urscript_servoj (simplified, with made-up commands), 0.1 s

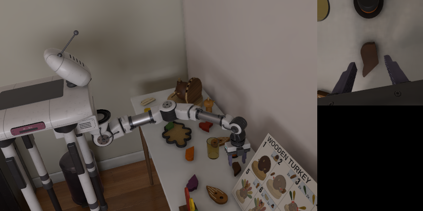R joints -3 99 98 53 -102 -90 44, 853 -271 51, -1 1 -100, 100 -8 -1, 57. Torso joints 611. Base. Camera 324 -1350 1144, 14 84 -52, 96 -24 -12
servoj([-0.0445, 1.7365, 1.7081, 0.9328, -1.7810, -1.5744, 0.7758])
rq_move(123)
set_torso([0.611])
set_base([0.000, 0.000, 0.0000])

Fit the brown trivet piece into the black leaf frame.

servoj([-0.0470, 1.7355, 1.7076, 0.9369, -1.7798, -1.5724, 0.7753])
